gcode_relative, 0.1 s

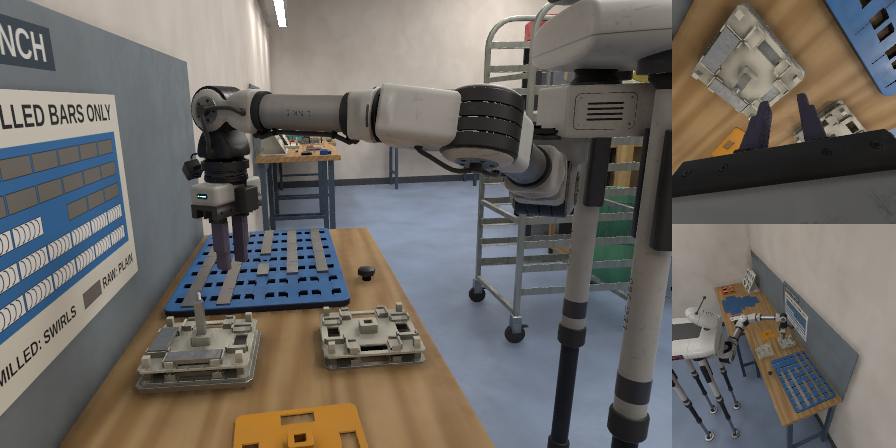R 747 249 149, 0 0 -100, -27 -96 -1, 32. Base. Camera 462 926 377, 17 -95 -24, -99 -17 -3

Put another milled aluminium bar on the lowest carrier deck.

G91 G1 X-4.0 Y-23.1 Z-3.0 A0.0 B-0.3 C-3.8 S32.2
